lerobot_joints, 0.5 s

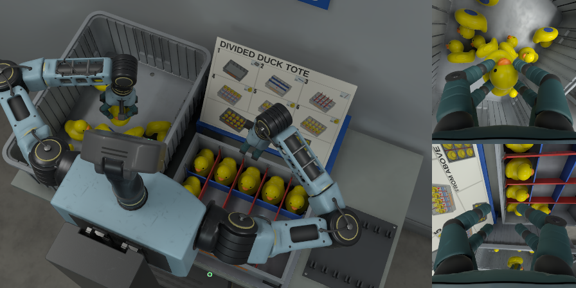R joints 48 54 -43 127 -102 97 63, 401 -158 252, 9 24 -97, -100 4 -9, 36, tips 19 -26 131, 19 26 131, -19 26 131, -19 -26 131. L joints 81 62 -83 129 86 -106 4, 348 249 232, -11 22 -97, -45 86 25, 25, tips 19 20 130, 19 -21 131, -19 -22 131, -19 22 131. Torso joints 681. Base. Camera -240 -343 1699, 37 18 -91, 40 -92 -1
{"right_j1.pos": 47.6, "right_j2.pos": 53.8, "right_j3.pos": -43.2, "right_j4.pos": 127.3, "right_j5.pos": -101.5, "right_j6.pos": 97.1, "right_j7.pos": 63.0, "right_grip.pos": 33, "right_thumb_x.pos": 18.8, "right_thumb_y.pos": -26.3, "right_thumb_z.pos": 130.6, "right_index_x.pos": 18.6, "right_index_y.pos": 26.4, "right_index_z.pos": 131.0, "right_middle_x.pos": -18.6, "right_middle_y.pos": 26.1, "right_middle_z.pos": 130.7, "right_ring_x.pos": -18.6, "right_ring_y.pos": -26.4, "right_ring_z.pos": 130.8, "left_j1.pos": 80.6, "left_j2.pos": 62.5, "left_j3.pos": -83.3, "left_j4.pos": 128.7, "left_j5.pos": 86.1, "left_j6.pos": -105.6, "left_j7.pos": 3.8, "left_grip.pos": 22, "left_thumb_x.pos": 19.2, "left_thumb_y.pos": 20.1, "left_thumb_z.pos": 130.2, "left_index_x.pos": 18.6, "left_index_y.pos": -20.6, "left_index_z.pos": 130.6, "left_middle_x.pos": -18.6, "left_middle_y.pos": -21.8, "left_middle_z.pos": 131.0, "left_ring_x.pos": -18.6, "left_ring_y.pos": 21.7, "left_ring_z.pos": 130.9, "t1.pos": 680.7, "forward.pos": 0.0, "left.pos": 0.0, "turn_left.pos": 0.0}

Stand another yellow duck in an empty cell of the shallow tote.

{"right_j1.pos": 47.3, "right_j2.pos": 53.6, "right_j3.pos": -42.6, "right_j4.pos": 127.3, "right_j5.pos": -101.6, "right_j6.pos": 97.4, "right_j7.pos": 63.0, "right_grip.pos": 33, "right_thumb_x.pos": 18.8, "right_thumb_y.pos": -26.4, "right_thumb_z.pos": 130.6, "right_index_x.pos": 18.6, "right_index_y.pos": 26.8, "right_index_z.pos": 130.8, "right_middle_x.pos": -18.6, "right_middle_y.pos": 26.4, "right_middle_z.pos": 130.6, "right_ring_x.pos": -18.6, "right_ring_y.pos": -26.0, "right_ring_z.pos": 130.8, "left_j1.pos": 98.5, "left_j2.pos": 31.4, "left_j3.pos": -91.9, "left_j4.pos": 126.6, "left_j5.pos": 102.4, "left_j6.pos": -100.8, "left_j7.pos": 21.8, "left_grip.pos": 9, "left_thumb_x.pos": 18.8, "left_thumb_y.pos": 11.0, "left_thumb_z.pos": 127.3, "left_index_x.pos": 18.6, "left_index_y.pos": -3.9, "left_index_z.pos": 124.7, "left_middle_x.pos": -18.6, "left_middle_y.pos": -3.1, "left_middle_z.pos": 124.1, "left_ring_x.pos": -18.6, "left_ring_y.pos": 2.9, "left_ring_z.pos": 123.9, "t1.pos": 680.0, "forward.pos": -0.2, "left.pos": 0.0, "turn_left.pos": 0.0}
